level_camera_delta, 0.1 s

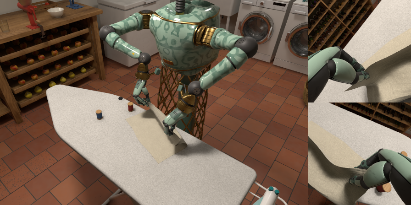R -38 656 851, 43 90 -11, -78 30 -55, 0, tips 14 30 105, 22 40 105, 4 38 105. L 62 644 663, 3 99 14, 81 -11 58, 0, tips 16 -34 105, 16 -44 106, 4 -42 105. Camera 1618, 0 61 80, 100 0 0

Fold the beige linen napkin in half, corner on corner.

R484518492502502498501t500518494i494490496m500496498 L479522488501502499500t498484494i501511496m500505497
